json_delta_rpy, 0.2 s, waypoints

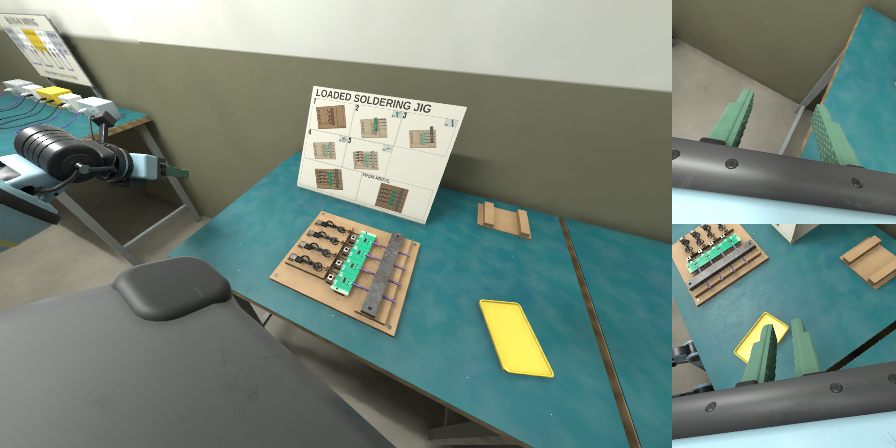R 579 -225 218, 20 74 -65, 97 -26 0, 17. L 355 673 138, 68 36 -64, 48 -88 1, 60. Base. Head 36 45. Camera 205 48 448, 57 41 -71, 59 -81 0

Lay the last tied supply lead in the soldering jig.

{"done": true}
